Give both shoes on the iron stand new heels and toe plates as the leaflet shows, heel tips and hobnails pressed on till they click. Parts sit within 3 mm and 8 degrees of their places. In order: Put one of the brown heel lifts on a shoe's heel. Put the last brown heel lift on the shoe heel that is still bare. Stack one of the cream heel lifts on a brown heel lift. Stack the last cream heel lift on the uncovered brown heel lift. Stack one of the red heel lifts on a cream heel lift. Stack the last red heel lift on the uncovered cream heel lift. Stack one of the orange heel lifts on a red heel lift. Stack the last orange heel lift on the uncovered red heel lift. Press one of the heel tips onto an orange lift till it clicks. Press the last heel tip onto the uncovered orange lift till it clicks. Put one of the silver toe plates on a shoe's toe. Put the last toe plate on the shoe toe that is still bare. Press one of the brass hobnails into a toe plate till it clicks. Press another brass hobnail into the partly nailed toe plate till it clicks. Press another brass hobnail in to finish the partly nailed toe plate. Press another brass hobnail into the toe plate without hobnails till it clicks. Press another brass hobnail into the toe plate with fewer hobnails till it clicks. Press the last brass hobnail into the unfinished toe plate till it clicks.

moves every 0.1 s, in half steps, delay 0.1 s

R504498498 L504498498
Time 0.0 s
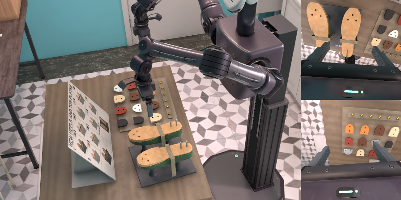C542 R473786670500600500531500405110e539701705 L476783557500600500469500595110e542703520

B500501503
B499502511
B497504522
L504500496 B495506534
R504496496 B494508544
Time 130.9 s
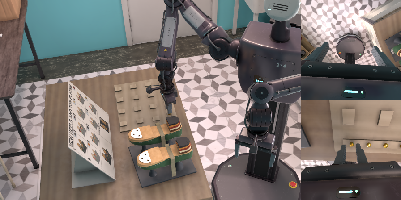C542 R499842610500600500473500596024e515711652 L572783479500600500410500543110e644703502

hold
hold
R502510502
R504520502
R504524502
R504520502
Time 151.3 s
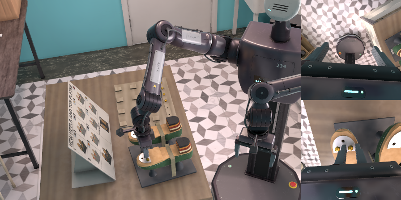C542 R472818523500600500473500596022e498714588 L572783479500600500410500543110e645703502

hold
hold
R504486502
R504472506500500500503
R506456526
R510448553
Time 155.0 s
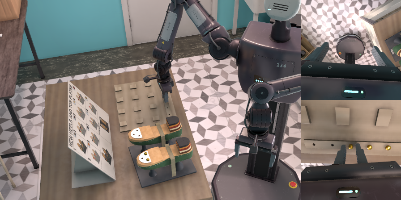C542 R495846635500600500473500596024e523709656 L572783479500600500410500543110e644703502

hold
R504498502
R504498502500500500476
hold
hold
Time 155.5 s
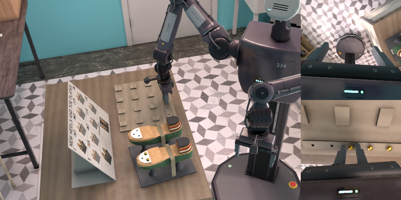C542 R495847635500600500473500596024e522710656 L572783479500600500410500543110e644703502

hold
hold
hold
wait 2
R502488500
R502474498
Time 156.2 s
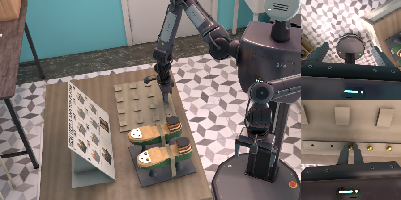C542 R495847635501600500473500596012e521710656 L572783479500600500410500543110e644703502

R501456492
R497444482
R493436459
R488432437
R485436423e504492494
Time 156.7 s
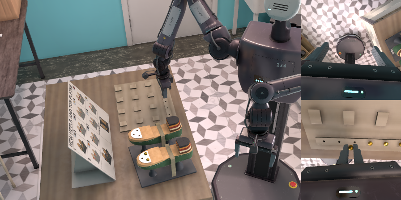C542 R494835630500600500473500596012e528703655 L572783479500600500410500543110e644703502

R484444417e490504497
R484448413e476524506
R482452413e462530501
R480456410e449526484
R482458407
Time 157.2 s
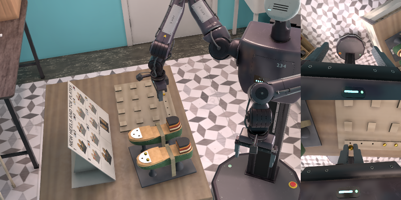C542 R489819607500600500473500596012e526705655 L572783479500600500410500543110e644704502

R483462405
R483466405
R481470404e436520439
R481472404e441516432
R481476402e445516424
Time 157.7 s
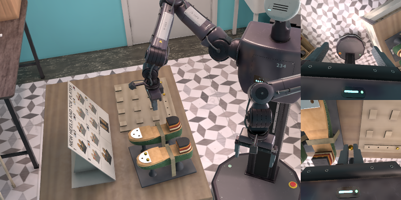C542 R483810580501600500473500596012e509710644 L572783479500600500410500543110e644703502

R481480402e454510417
R481486402e466496405
R483492401
R483500399
R483508399e491496391
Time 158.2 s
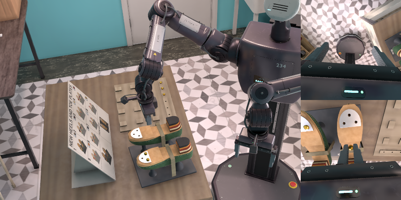C542 R476805553501600501474500596012e499711620 L572783479500600500410500543110e644703502

R483514401e497504392
R483520403e503510392
R484520411
R487520423
R492514445
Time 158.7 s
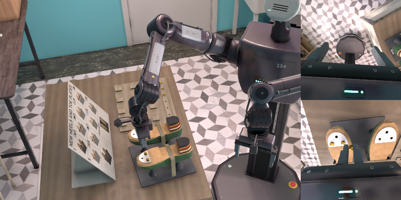C542 R471810526501600501474500596012e498712592 L572783479500600500410500543110e644703502

R496506468
R499500486
hold
hold
hold
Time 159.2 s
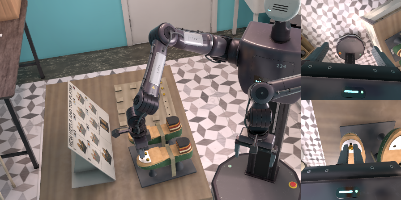C542 R469813517501600500473500596012e500714583 L572783479500600500410500543110e645703502

R502502500
R502508500
R502510502
R502510502
R502510502
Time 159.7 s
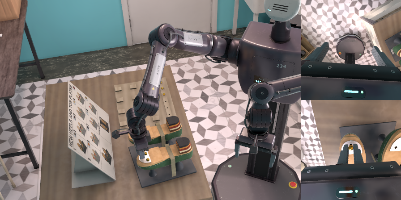C542 R469815517501600500473500596012e499715582 L572783479500600500410500543110e645703502

R504508502
R504504502
hold
hold
hold
